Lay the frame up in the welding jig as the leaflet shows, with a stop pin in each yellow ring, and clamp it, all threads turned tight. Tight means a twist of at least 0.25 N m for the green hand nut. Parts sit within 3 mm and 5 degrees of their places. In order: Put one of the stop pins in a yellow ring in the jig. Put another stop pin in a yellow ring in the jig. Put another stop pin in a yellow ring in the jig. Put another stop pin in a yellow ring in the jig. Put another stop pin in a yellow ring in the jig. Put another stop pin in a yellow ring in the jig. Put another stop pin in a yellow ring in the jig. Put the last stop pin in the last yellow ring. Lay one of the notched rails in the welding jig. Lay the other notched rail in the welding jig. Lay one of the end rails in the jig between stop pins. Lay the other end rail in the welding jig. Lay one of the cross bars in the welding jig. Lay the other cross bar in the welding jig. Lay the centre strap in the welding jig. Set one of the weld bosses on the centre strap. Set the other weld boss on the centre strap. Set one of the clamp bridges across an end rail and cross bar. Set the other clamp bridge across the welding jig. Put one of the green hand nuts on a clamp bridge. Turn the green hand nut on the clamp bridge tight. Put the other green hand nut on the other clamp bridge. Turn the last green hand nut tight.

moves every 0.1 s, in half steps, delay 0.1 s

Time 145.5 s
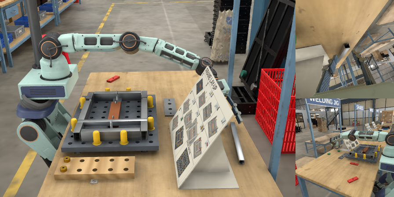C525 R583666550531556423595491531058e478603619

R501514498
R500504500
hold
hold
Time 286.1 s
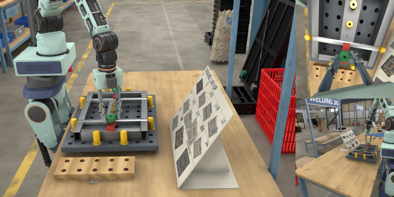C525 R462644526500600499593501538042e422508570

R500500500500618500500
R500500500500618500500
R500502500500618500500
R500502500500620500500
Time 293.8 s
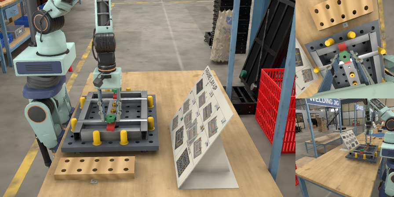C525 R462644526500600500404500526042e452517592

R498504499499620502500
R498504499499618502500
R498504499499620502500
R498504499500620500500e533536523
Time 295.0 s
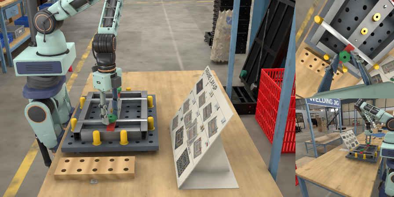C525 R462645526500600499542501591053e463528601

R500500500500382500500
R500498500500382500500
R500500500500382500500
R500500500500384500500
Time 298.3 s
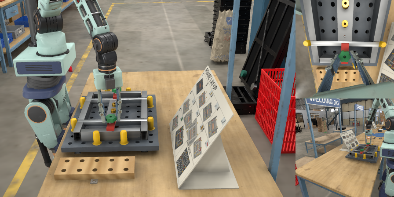C525 R462645526500600499598500518042e422509569

R500502500500620500500
R500502500500618500500
R500502500500620500500e539502527
R500502500500620500500
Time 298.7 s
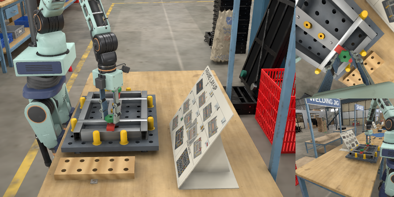C525 R462645526500600500575500434042e429509574

R500502500500618500500
R500502500499616502500
R500502500499618502500
R500502500500620500500
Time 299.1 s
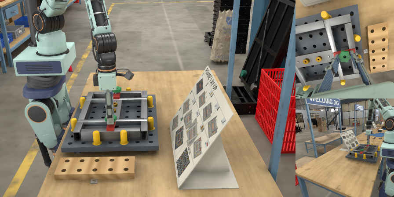C525 R462645526500600500495500400042e436509580

R500504500500618500500
R500504500500618500500e540518530
R500504500500618500500
R500504500502618501500
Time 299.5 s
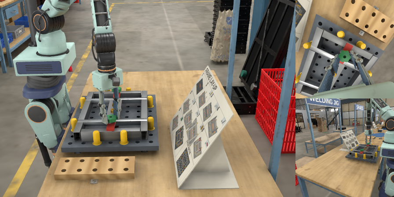C525 R462644526500600499413500450042e446513587

R500504500502620501500
R500504500500618500500
R500504500499618502500
R498504499499620502500
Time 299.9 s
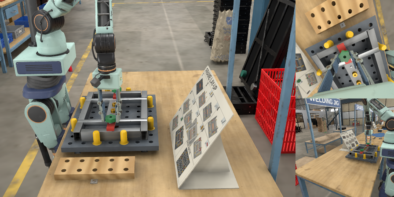C525 R462644526500600500407500537042e453517593

R498504499500620500500e538532526
R498504499500618500500
R498504499501618503500
R498504499501618503500
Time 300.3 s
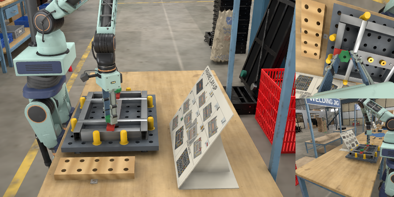C525 R462644526500600500471500596042e460524598

R498504499500618500500
R498504499500614500500e525534520
R498504499500606500500
R498504499501568503500
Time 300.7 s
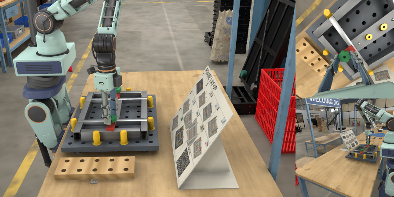C525 R462644526500600499553500585042e465530602

R498504499502520501511
R498504499500462500500
R500502500500414500500
R501500503500392500500e481474485
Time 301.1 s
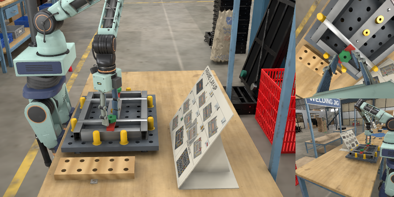C525 R462645526500600500544500590053e465530602

R499500502500388500500
R499500502500388500500
R498498499500390500500
R500500500500388500500
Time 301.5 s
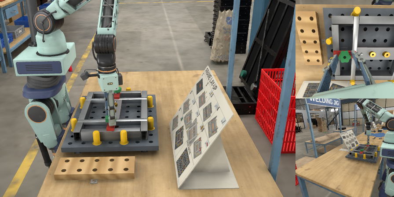C525 R462645526500600500453500589053e458522597

R500500500500388500500e475478480
R500500500500388500500
R500500500500388500500
R500500500500390500500
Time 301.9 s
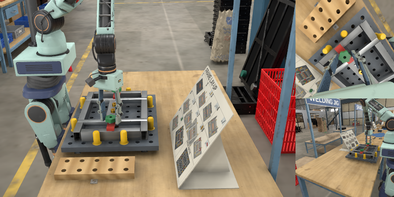C525 R462645526499600499403500523053e452517592

R500498500500390500500
R500498500500390500500
R500500500500396500480
R500500500500434500500
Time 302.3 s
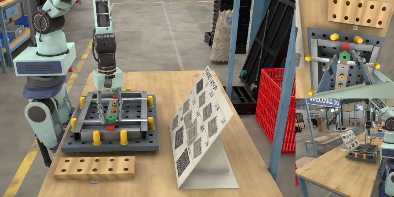C525 R462645526500600499412499453053e447514588

R502500501500472500500
R502500501
hold
hold
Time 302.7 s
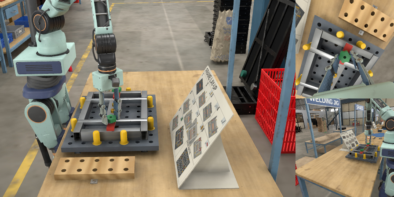C525 R462645526500600499424499435042e444512586

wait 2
R500498500500534500500
R500498500500568500500e525512520
R500498500500580500500
R500498500500578500500
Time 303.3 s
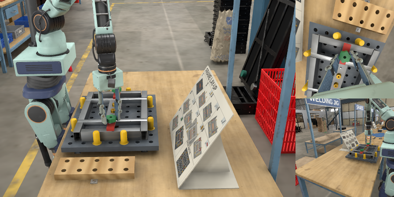C525 R462645526500600499407499463042e448514589

R500498500500578500500
R500498500500580500500
R500498500500570500500
R500498500500560500500
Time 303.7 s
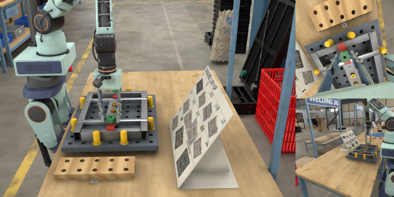C525 R462645526499600499402500521042e452517592

R500498500500556500500
R500498500500554500500
R500498500500556500500e519516515
R500498500500554500500
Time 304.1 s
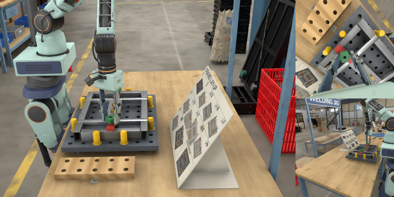C525 R462645526499600499420500559042e456520595

R500498500500546500500
R500498500500540500500
R500498500500538500500
R500498500500538500500
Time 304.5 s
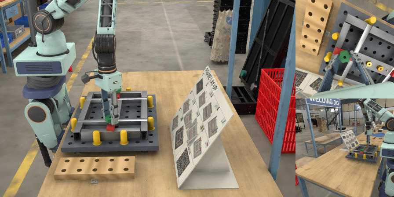C525 R462645526499600499443500582042e458522597

R500500500500498500500
hold
hold
hold
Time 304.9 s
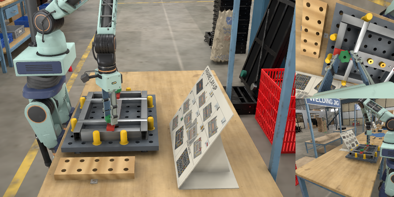C525 R462645526500600499446500584042e458522597

hold
R500498500500516500500
R500498500500532500500
R500496500500538500500
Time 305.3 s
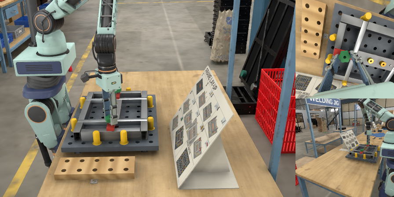C525 R462645526500600499454500589041e459523597

R500496500500532500500
R500498500500520500500
hold
hold
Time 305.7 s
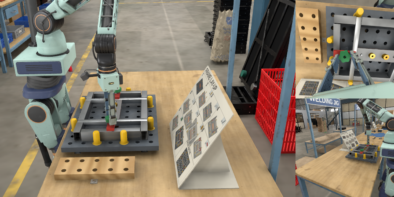C525 R462645526500600499467500594042e459524598

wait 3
R498496499
hold
hold
R498496499500512500500
R498496499500520500500
R500496500500520500500
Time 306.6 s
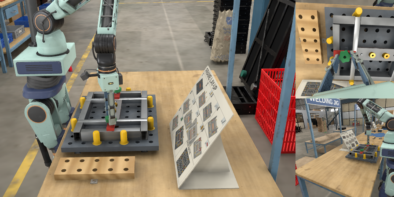C525 R462645526500600499473500596043e460524598

R500496500500516500500
R502496501500512500500
hold
hold
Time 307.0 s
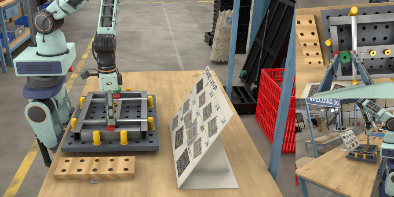C525 R461645526499600499480500598042e460524599

R502496501500502500514
hold
hold
hold
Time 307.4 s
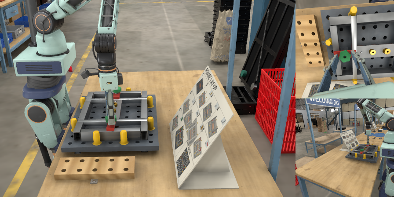C525 R462644526499600499480501598056e460524599

R500500500
R500488500
R499470502500498500524
R497444505500488500500e485470521
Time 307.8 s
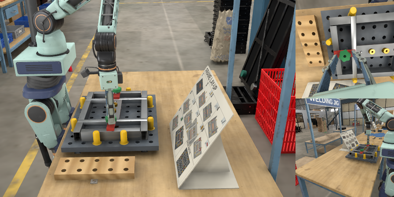C525 R462641526499600499480501598059e459522600

R492424509500474500500e473454528
R487418518500450500500e459440528
R481424523500428500500e446434526
R481430528502418501500
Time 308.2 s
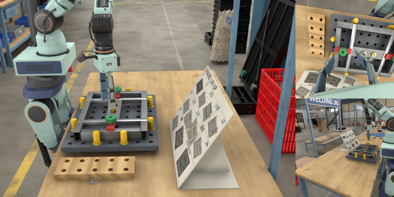C525 R459624529500600499447501585080e451510606

R479434527502418501500
R481440523502428501500
R484450520501438503500
R490466515501456503500
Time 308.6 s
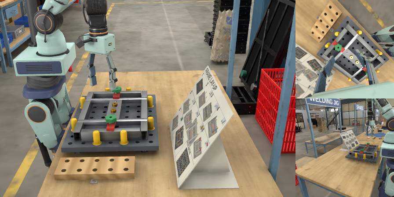C525 R455612534500600499413501549080e440500609

R496480509502474501500
R499490504500488500500
R499494502500496500500
hold
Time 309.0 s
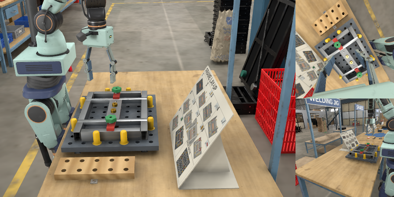C525 R454608536500600499405500532080e433496611

hold
R500502500500500500500
hold
R500500500
hold
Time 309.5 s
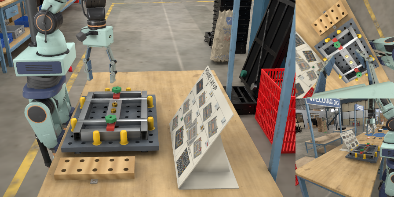C525 R454608536500600499405500532080e433496611

hold
hold
hold
hold
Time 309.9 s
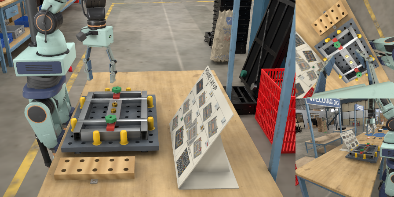C525 R454608536500600499405500532080e433496611

hold
hold
hold
hold
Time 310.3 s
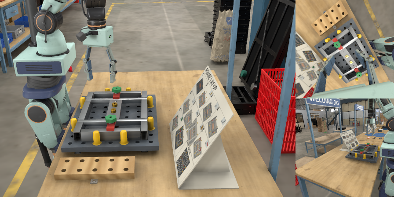C525 R454608536500600499405500532080e433496611

done
